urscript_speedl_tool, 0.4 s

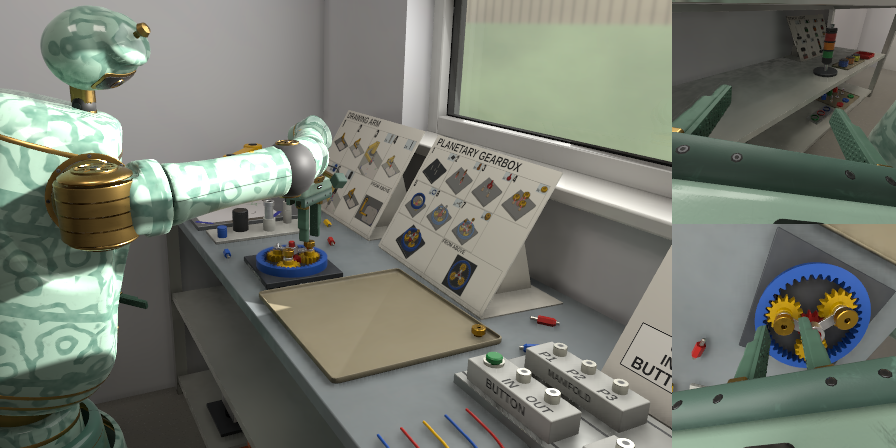R -52 436 1301, 0 100 0, -50 0 -87, 33. L -478 669 1342, 95 7 -32, -32 25 -91, 110. Base. Camera 1276, 0 30 95, 100 -1 0

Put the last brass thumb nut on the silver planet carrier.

speedl(in_tool([0.150, 0.046, -0.065, 0.00, 0.00, -0.66]), a=5) # right
rq_move(162) # right
speedl(in_tool([0.000, 0.000, 0.000, 0.00, 0.00, 0.00]), a=5) # left
rq_move(0) # left
set_base([0.000, 0.000, 0.000])
